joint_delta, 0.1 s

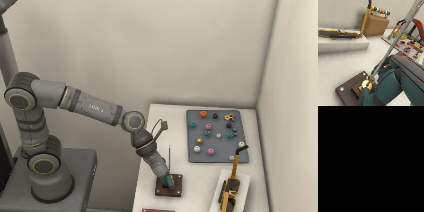R joints -14 -9 -13 124 -48 41 108, 466 -74 858, 37 13 -92, 34 -94 0, 20, tips 14 17 91, 14 62 92, 5 37 54. Torso joints 342. Base. Camera 489 -868 1824, -6 76 -65, 100 7 0

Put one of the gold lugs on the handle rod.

R504508502514485484521486t500504499i501496499m500500500 B500500500
